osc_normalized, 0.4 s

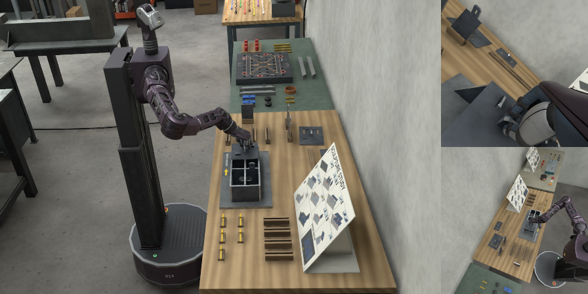R 451 -239 133, 6 0 -100, 100 -2 6, 0, tips 13 32 104, 20 44 106, 5 44 104, -9 34 52, -17 32 45. Base. Camera 477 -1885 1246, -7 83 -56, 100 3 -7

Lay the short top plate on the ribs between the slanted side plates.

[0.002, 0.004, -0.029, 0.000, 0.000, 0.000, 1.00, 0.000, 0.000, 0.000, 0.000, 0.000, 0.000, 0.000, 0.000, 0.000, 0.000, 0.000, 0.000, 0.000, 0.000, 0.000, 0.000, 0.000, 0.000]
